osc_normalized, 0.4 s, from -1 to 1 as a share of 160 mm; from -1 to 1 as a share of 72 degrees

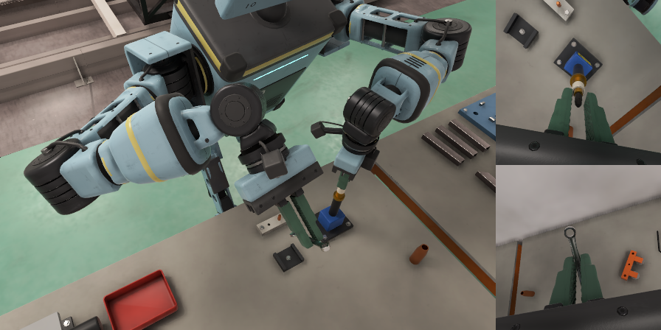R 555 -288 1208, 76 5 -65, -8 -98 -16, 8. L 437 -32 1015, 0 0 -100, -35 94 0, 17. Base. Camera 708 -525 1691, -50 39 -77, 60 80 2

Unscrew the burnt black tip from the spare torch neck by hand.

[0.000, 0.000, 0.000, 0.000, 0.000, 0.000, 1.00, 0.000, -0.002, 0.003, 0.001, 0.000, -0.643, 0.69, 0.000, 0.000, 0.000]
